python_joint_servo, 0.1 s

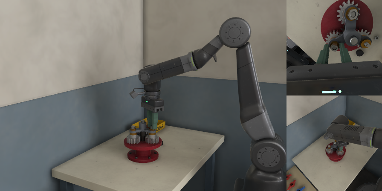R joints -1 25 84 0 71 129, 520 -59 953, 0 0 -100, 79 -62 0, 26. Torso joints 349. Base. Camera 103 1085 1347, 36 -91 -21, -93 -37 -1
arm.servo_j([-0.014, 0.430, 1.470, -0.001, 1.242, 2.249])
arm.gripper.move(0.026)
torso.move(0.349)
base.move(0.000, 0.000, 0.000)

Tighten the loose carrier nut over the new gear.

arm.servo_j([-0.014, 0.432, 1.467, -0.002, 1.245, 1.813])
